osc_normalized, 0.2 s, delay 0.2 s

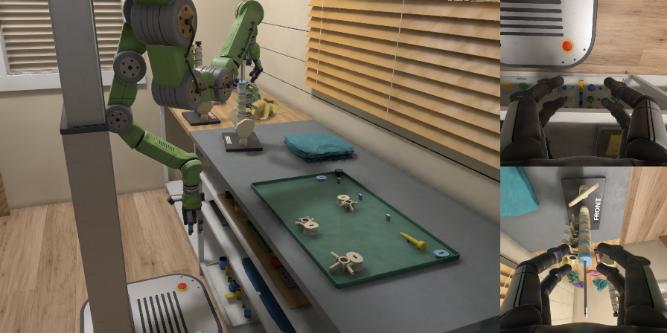R 434 248 1030, 11 46 -88, -98 21 -1, 41, tips 18 -28 147, 18 29 147, -18 29 147, -18 -28 147. L 208 189 478, 0 0 -100, 0 100 0, 59, tips 18 38 146, 18 -38 147, -18 -38 147, -18 38 147. Base. Camera -92 -1198 1320, 33 86 -39, 94 -35 2

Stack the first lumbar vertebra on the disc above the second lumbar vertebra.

[0.040, -0.292, -0.042, -0.030, 0.088, -0.263, 0.15, 0.000, 0.000, 0.000, 0.000, 0.000, 0.000, 0.000, 0.000, 0.000, 0.000, 0.000, 0.000, 0.000, 0.000, 0.000, 0.000, 0.000, 0.000, 0.06, 0.000, 0.000, 0.000, 0.000, 0.000, 0.000, 0.000, 0.000, 0.000, 0.000, 0.000, 0.000, 0.000, 0.000, 0.000]
